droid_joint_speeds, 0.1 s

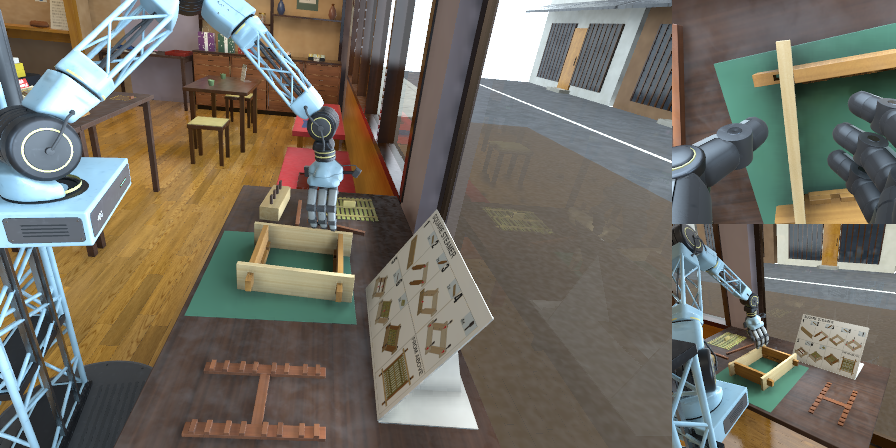R joints -40 44 -37 104 40 37 96, 739 145 139, 13 0 -99, -43 -90 -5, 58, tips 0 -26 176, 30 63 177, 0 55 178, -30 55 178. Torso joints 543. Camera 479 -937 663, 23 86 -45, 97 -21 9

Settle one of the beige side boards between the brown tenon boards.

[0.00, 0.00, 0.00, 0.00, 0.00, 0.00, 0.00, 0.58, 0.000, -0.094, 0.005, 0.000, -0.084, 0.005, 0.000, -0.047, 0.000, 0.000, -0.046, 0.000, 0.000]
